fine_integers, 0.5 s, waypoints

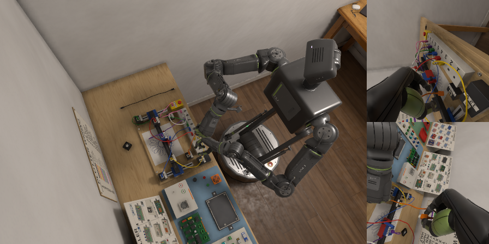R 565 -39 343, 47 -38 -80, 48 87 -14, 0, tips 15 38 123, 16 60 125, 7 45 62, -10 43 56, -22 42 51. L 556 -3 122, 74 -1 -68, 1 100 0, 13, tips 15 -27 124, 16 -67 125, 7 -43 74, -10 -40 66, -22 -39 59. Base. Camera 823 289 1424, -19 -33 -92, -91 42 3
56453,-3941,34321,5731,24706,-3788,0,1457,3795,12348,1555,5991,12549,656,4485,6245,-989,4312,5591,-2199,4216,5070,55559,-312,12155,68,23132,-98,1274,1522,-2719,12407,1561,-6658,12546,651,-4327,7404,-981,-4006,6582,-2165,-3859,5913,0,0,0

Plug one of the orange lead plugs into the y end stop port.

56933,-4459,35320,5725,24706,-3789,0,1557,4895,11948,1753,4710,12136,648,4496,6341,-999,4335,5587,-2148,4174,5098,55541,-305,12248,69,23056,-104,1296,1536,-2693,12411,1554,-6664,12548,645,-4321,7381,-984,-3997,6580,-2145,-3861,5917,15,1,-1
